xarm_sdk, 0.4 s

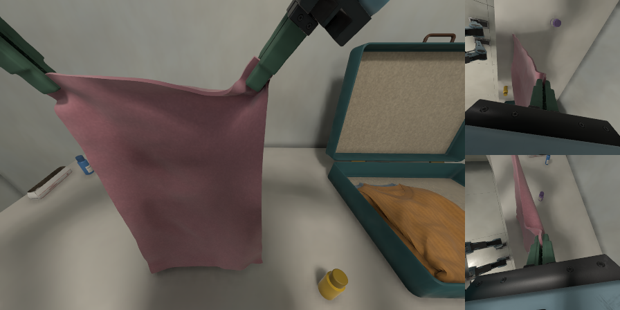R 420 -31 494, 32 50 -80, 94 -10 32, 3. L 421 238 490, 35 -19 -92, 94 4 35, 3. Base. Head 0 34. Camera 205 0 523, 83 0 -56, 0 -100 0
right.set_servo_cartesian([420.4, -31.1, 493.9, 158.1, -30.3, 95.6])
right.set_gripper_position(23)
left.set_servo_cartesian([421.1, 237.6, 489.7, 159.4, 10.9, 88.6])
left.set_gripper_position(22)
base.move(0.0, 0.0, 0.0)
head.move(0.0, 34.4)

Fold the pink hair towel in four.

right.set_servo_cartesian([447.7, -32.0, 462.4, 158.3, -30.3, 95.5])
right.set_gripper_position(0)
left.set_servo_cartesian([448.6, 237.3, 458.5, 159.6, 11.0, 88.3])
left.set_gripper_position(2)
base.move(0.0, 0.1, 0.0)
